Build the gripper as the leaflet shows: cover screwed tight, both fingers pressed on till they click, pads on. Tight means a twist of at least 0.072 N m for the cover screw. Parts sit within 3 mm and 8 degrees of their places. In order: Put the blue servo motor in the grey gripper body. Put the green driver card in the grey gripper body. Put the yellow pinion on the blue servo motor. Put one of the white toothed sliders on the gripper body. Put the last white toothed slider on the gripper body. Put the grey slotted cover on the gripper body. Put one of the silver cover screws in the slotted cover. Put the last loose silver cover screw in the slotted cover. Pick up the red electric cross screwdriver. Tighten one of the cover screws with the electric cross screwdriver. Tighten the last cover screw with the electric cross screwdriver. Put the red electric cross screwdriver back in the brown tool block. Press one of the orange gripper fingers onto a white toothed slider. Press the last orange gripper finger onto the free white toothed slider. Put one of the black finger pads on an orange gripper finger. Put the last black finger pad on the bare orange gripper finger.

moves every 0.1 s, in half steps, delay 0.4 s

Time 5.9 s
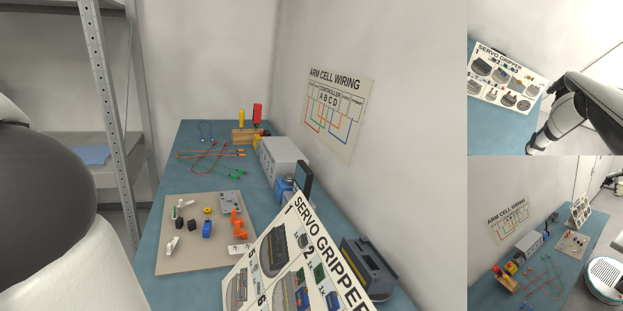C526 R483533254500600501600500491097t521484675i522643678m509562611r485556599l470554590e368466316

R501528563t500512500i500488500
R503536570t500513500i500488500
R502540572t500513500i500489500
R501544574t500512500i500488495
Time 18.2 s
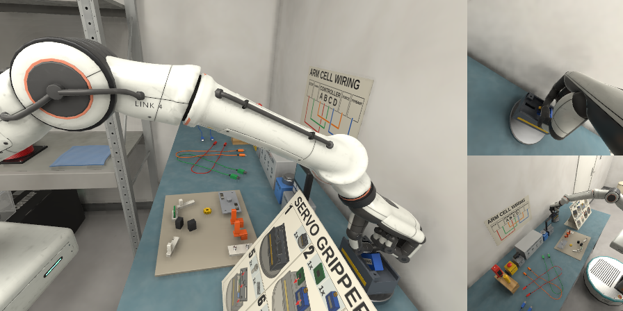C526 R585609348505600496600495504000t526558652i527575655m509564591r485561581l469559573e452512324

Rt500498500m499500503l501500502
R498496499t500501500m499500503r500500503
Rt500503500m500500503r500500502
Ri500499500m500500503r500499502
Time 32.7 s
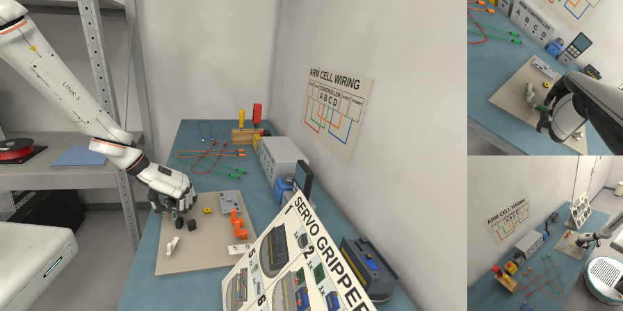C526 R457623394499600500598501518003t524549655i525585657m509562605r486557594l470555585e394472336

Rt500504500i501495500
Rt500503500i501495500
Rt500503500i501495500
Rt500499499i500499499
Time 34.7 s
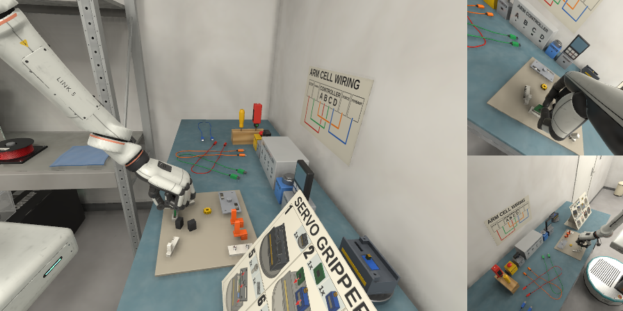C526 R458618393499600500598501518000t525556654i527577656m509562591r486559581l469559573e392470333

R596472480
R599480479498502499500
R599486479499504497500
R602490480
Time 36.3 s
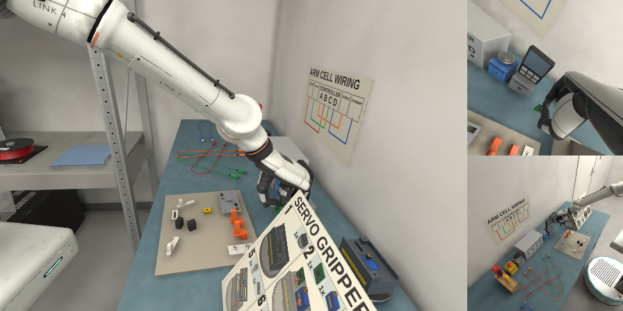C526 R540601376498600501599502513000t525556654i527577656m509564589r485560580l469559573e426485331

R587496453501502496500
R584498451
R580502454
R567510462501502498500
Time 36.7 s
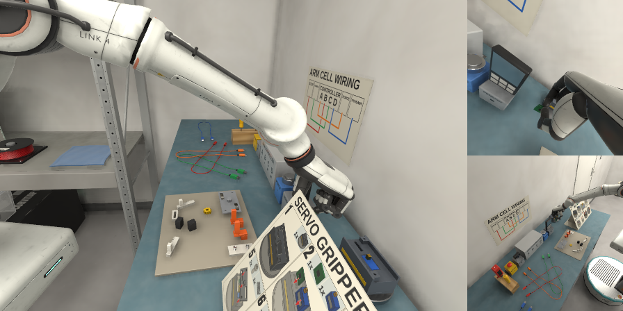C526 R559600369498600500599502512000t525556654i527577656m509564589r485560580l469559573e436492330

R554516467
R532520478
R513520490
R503512497
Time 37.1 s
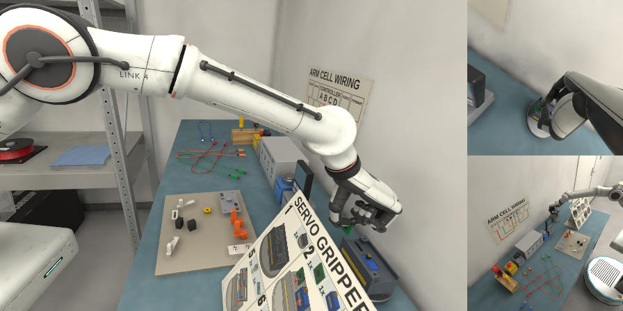C526 R577600359498600501599502511000t525556654i527577656m509564589r485560580l469559573e447505327

hold
R498498499499500497500
hold
hold
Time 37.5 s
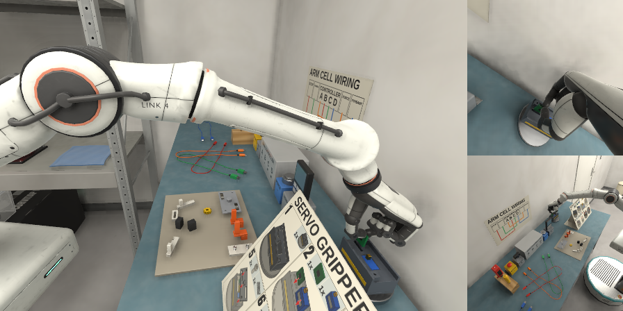C526 R584605355498600501599501510000t525556654i527577656m509564589r485560580l469559573e454515325

hold
hold
R496498499
hold
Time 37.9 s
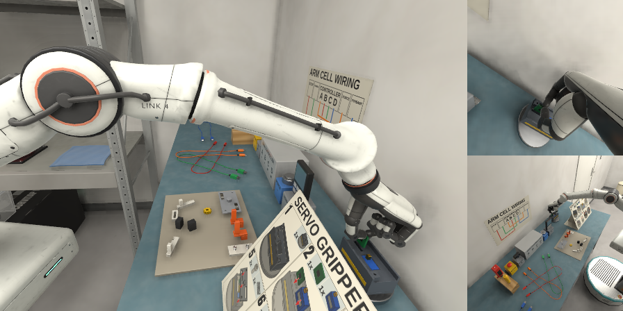C526 R584605355500600501599500510000t525556654i527577656m509564589r485560580l469559573e453515325

R496498499
R496498499
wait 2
R496500499501504498500
R496502499501508496500
R494502498500508494500
R495502496500508496500
R496502499
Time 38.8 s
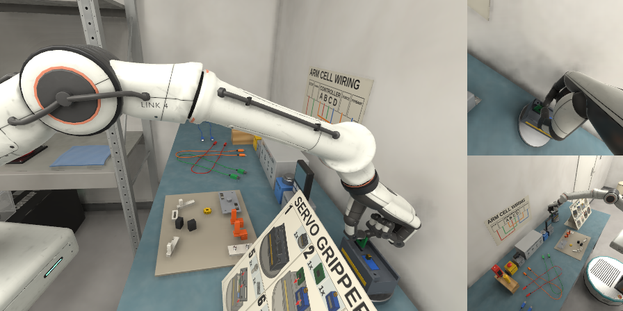C526 R584605355499600501599500510000t525556654i527577656m509564589r485560580l469559573e453514325

R498504499
R498504499
R499504497
R498510499
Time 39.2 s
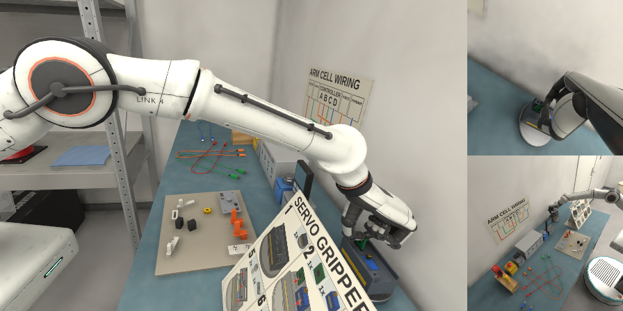C526 R583606355503600501600497504000t525556654i527577656m509564589r485560580l469559573e452512326

R496514499
R496516499
R499512497
R499508497
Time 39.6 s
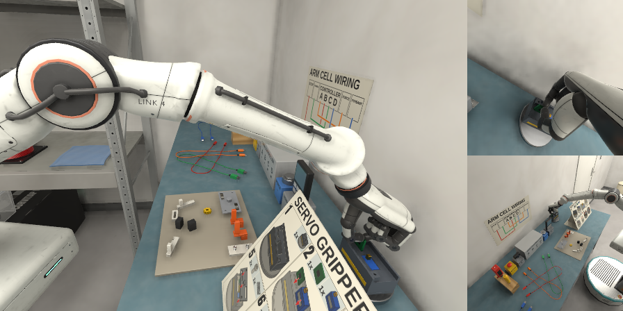C526 R583608355503600501600497504000t525556654i527577656m509564589r485560580l469559573e452513326

R496502499
R496500499
hold
hold
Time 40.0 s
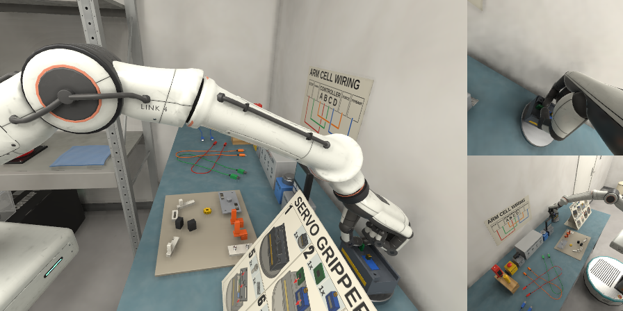C526 R583611355502600501600498504000t525556654i527577656m509564589r485560580l469559573e453514326

Rt500502499i500498499
Rt500499500i500499500
Ri500501500
Rt500498500i500502500
Rt500497500i500503499
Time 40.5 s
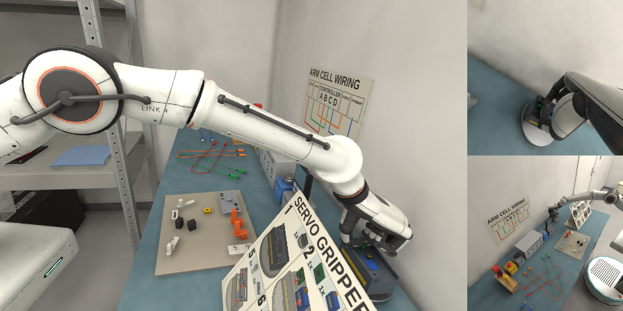C526 R583612355502600501600498504000t525556654i527577656m509564589r485560580l469559573e453514326

Rt500496501i500503500
Rt500489501i499510500m500498506r500499502l501498503
Rt500482501i498517500m500499508r500497509l500498504
Rt500481501i497517500m500499508l501497508
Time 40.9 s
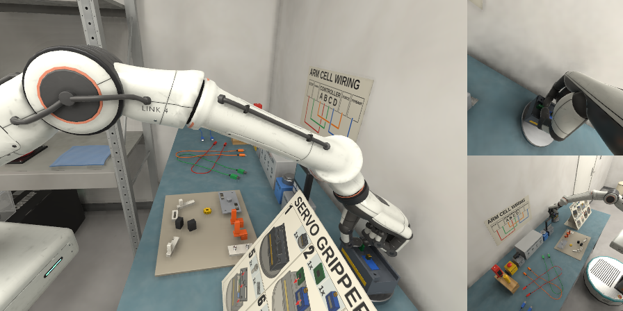C526 R583612355502600501600498504000t524555653i526579656m509564589r485560580l469559573e453514326

Rt500483503i497513501m500500509r500499505
Rt500486504i497512502m500499508r500500503l500500504
Rt500495503i499504502m500500507r500500505l501499504
Rt500503501i500498501
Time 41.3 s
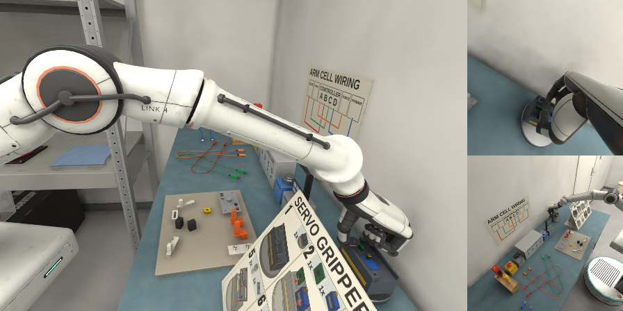C526 R583611355502600501600498504009t525545652i526589654m509563595r486558585l469557576e453514326

Ri500497501
Rt500505501i501496501
Rt499501501i500500501
Rt499502500i500498499m500500498r500500499l500501499
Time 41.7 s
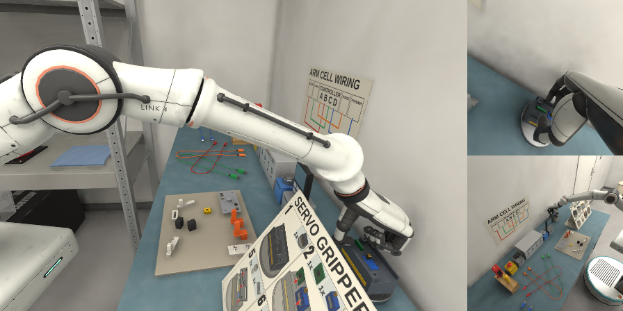C526 R583611355503600501600497504025t525534654i524599656m509562605r486557592l469556583e453514326

Rt500504499i501496498m500499495r500500496l501501497
Rt500505499i501495498l501501496
Rt500505500m500500495r500500496l501501496
R496492499t500504501i500498500m500500495r500500496l501501496
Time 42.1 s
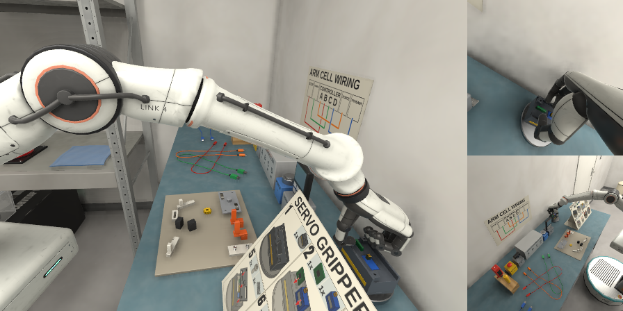C526 R583611355503600501600497504020t524538654i524596656m509562605r486557593l470555584e453514326

R492472499i500498500r500501496
R476458508501502498500t500496502i499503502m500500507r500500503l500500504
R449460521501508498500r500500504l499501505
R425476533500514500500l500500504
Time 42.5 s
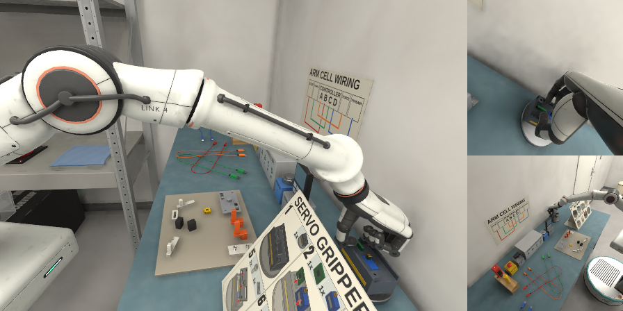C526 R583611355502600501600498504011t524544653i525591654m509562598r486557588l470557579e453514326

R412490538497520501500r500500503l500499502
R409498540497524501500r500500503
R407500541499524502500r500500503
R405502540499524504500l501499501
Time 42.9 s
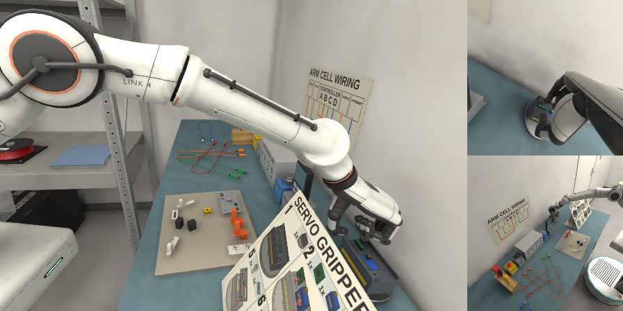C526 R573604360503600502600497498016t524540654i524594656m509562605r486557590l469557583e445502328

R407504539499526504500
R407504541499526504500
R409504541499524504500
R407504541499526504500
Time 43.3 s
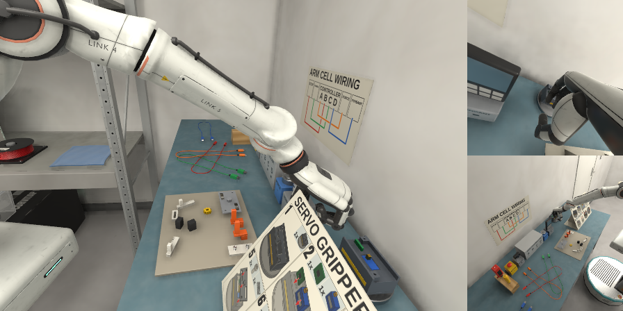C526 R556604368504600501598497482017t524539655i524594656m509562605r486557593l469556584e436494332

R407504541499526504500
R407502541499524504500
R404504542499526504500
R407504541499526504500
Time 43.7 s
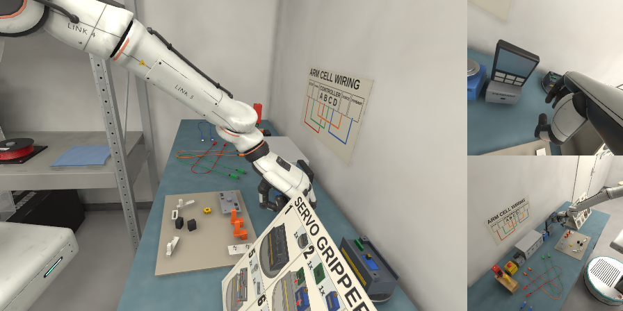C526 R535605377503600501593498464017t524539655i524594656m509562605r486557594l470555585e426488338

R407504541500524504500
R404508542500526504500
R407510541500526504500
R409518540500524504500
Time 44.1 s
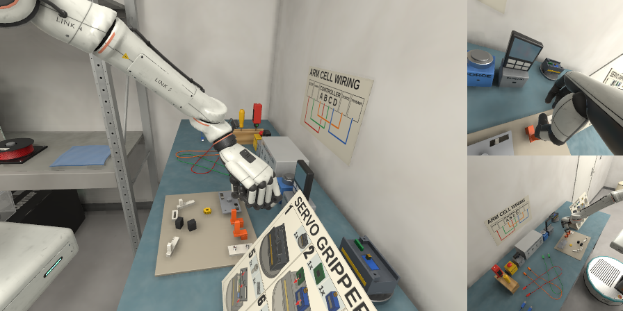C526 R515606386503600500584498446017t524539655i524594656m509562605r486557594l470555585e418485344

R414530537500522504500
R430542531500518504500
R451550520500512504500
R472548511501508503500
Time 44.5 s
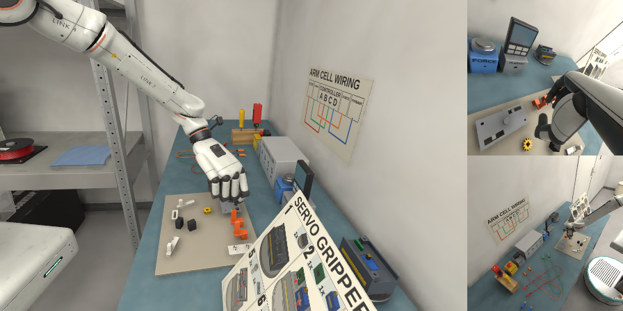C526 R495608395502600500573499431017t524539655i524594656m509562605r486557594l470555585e412484350

R488538504
R497524501
R500510500
hold
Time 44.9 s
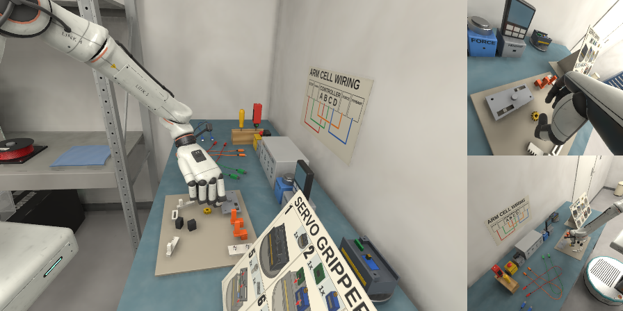C526 R482618401500600500564500423017t524539655i524594656m509562605r486557594l470555585e410488357

hold
R499498497
hold
hold
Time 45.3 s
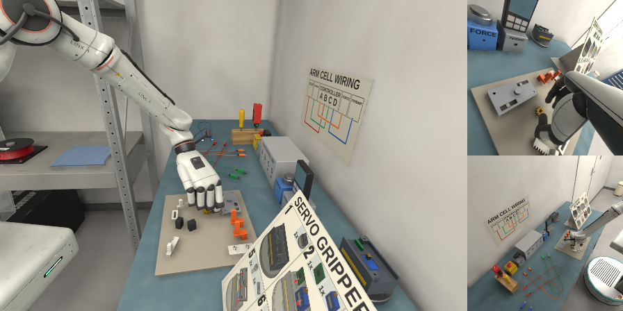C526 R482622402500600500563500422017t524539655i524594656m509562605r486557594l470555585e411491360

hold
hold
R499498497
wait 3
R501508498
R501520496
R500522496
R499518497500498500500
R499510497
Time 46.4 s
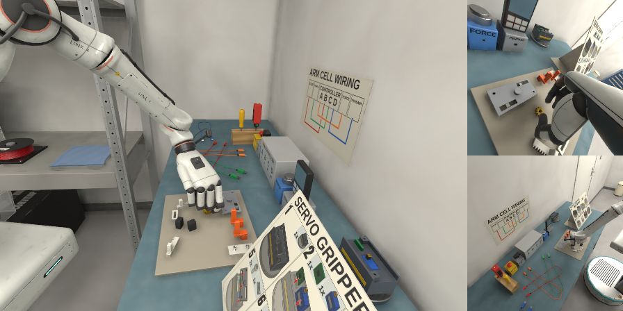C526 R482622402500600500563500422017t524539655i524594656m509562605r486557594l470555585e411491360

R499502497500500500500
hold
hold
Rt500503500i500498500
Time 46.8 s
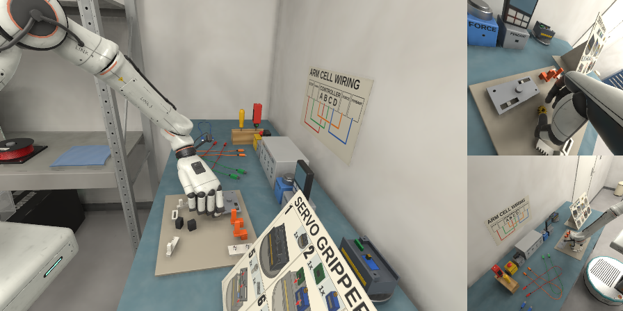C526 R482627401500600500564500423017t524539655i524594656m509562605r486557594l470555585e413493361

Rt500505500i500495500
hold
Rt500503500i500495500
Ri501495500
Rt500501500i501495500
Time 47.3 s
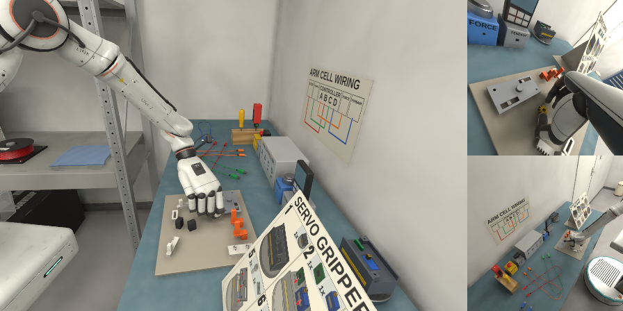C526 R482627401500600500564500423015t524541655i524593656m509562605r486557594l470555585e413493361

Rt500502500i501495500
Rt500500499i500499499r500500499
Rt500503498i500498498m500500497r500501497l500501497
Rm500499495r500500496l501500496
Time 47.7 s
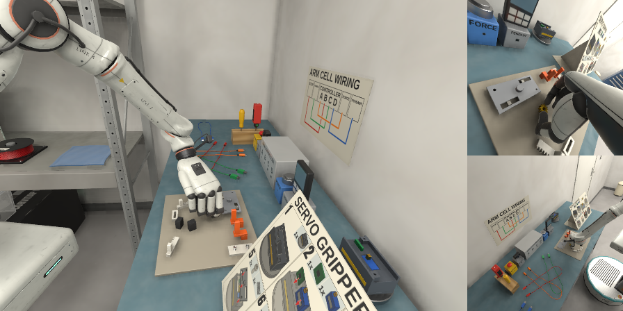C526 R482627401500600500564500423008t524545655i525587657m509562605r486557594l470555585e413493361

R498498499t501505499i501496499r500500496l501501496
Rm500500495r500500496l501501496
Rt500503499i500497499m500500495r500500496
Rt500503499i500497499r500501496l500501497
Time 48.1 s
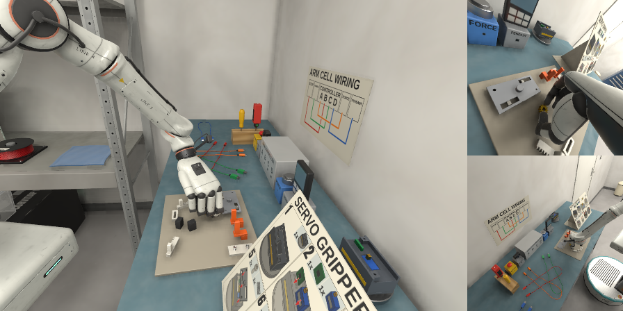C526 R482627401500600500564500423008t524544654i525586656m509562604r486557592l470556583e413493361

Rm500501497l500501498
R499496497r499502498
R501476496
R509454495500498500500
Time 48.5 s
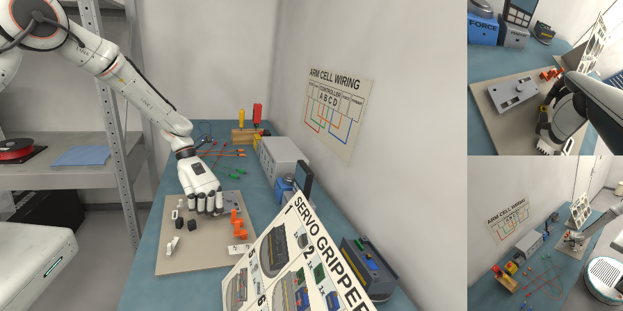C526 R482627401500600500564500423008t524545655i525586656m509561597r486557587l470557578e413493361

R523436490500490500500
R541430482500484500500
R564430474500476500500
R577442468500472500500t501504498i501496499m500500499r500501499l500500499
